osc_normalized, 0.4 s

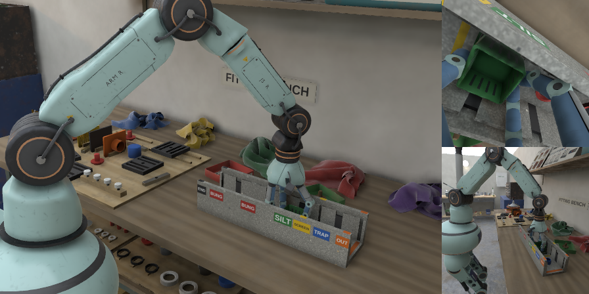R 438 -295 50, 2 1 -100, -5 100 1, 41, tips 0 -63 146, 7 5 146, -13 4 149. Base. Camera -448 -729 616, 76 54 -37, 59 -81 2

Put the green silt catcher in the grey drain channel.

[0.026, -0.031, 0.004, -0.016, 0.029, -0.119, 0.63, 0.000, 0.032, -0.007, 0.020, -0.003, -0.001, 0.018, 0.008, -0.013, 0.000, 0.000, 0.000]
